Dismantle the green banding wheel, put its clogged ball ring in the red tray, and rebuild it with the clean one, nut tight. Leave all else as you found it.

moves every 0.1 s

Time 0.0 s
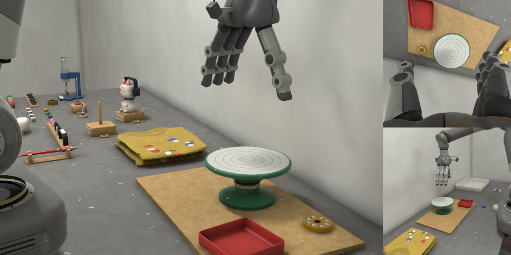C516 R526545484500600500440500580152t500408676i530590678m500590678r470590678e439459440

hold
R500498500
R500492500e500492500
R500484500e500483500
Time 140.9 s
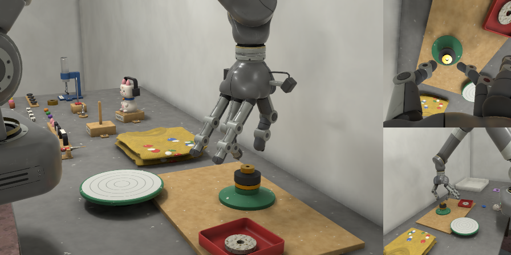C516 R528580492500600500428500431047t500463676i530623658m500534678r470623658e455447469

R487496501500496500500t500488500i500502498m500513500r500502498
R475492502499493501500t500480500m500520500
R463493503499489501500t500474500m500525500r500504497
R456498504498486501500t500474500m500527500
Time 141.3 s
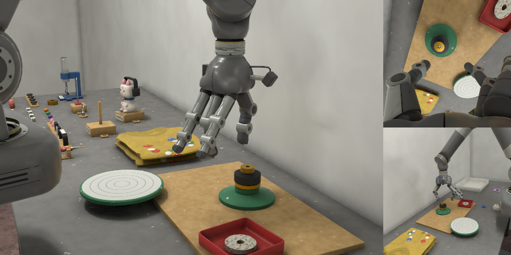C516 R515577493500600499438499422090t500443677i530624657m500557679r470623658e449443466

R452500504497483502500t500473500m500528500r500503497
R451500504497481502500t500470499m500524500r500501499
R451500504498480502500t500478500m500520499
R451500504497480502500m500512499
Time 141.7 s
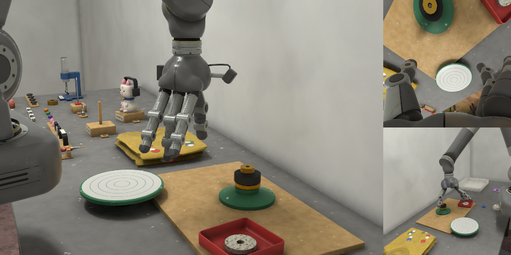C516 R496577495499600496460495408147t500414677i530625657m500585679r470625656e438438460

R451500504497481501500
R451500505497481501500t500496499
R453500504497482501500
R458502504498485501500
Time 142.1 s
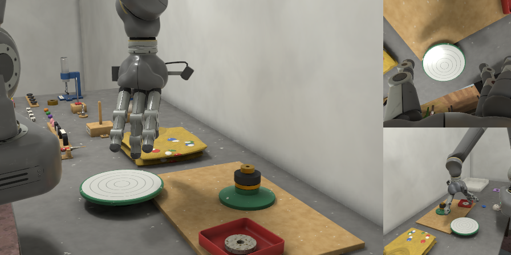C516 R472577497500600490491490401152t500408676i530625657m500591678r470625657e430435455

R465507503498488501500
R472512502498490501500
R482517502499493501500
R490518501500495501500
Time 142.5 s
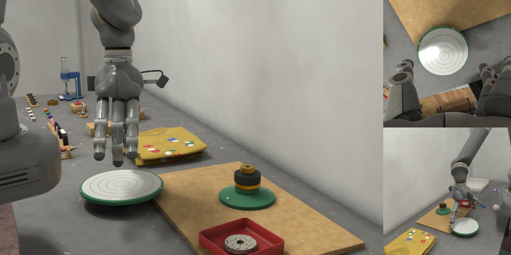C516 R461583498501599488505488401152t500407676i530625657m500591678r470625657e427435457

R496511500
R500503500500499500500
hold
R500500500
hold
Rt500496498i500499501m500505498r500499501
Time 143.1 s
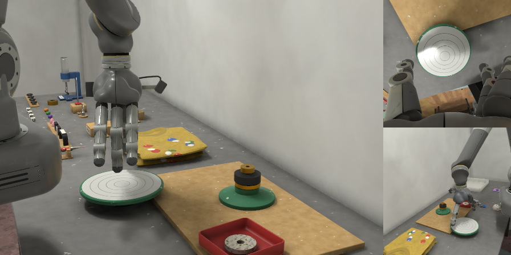C516 R461585498501599488507488401152t500407676i530625657m500591678r470625657e428436459

Rt500487492i500497502m500514493r500497502
Rt500478485i500496503m500521488
Rt500476481i500497501m500519487
Rt500482485i500497501m500516488r500496501
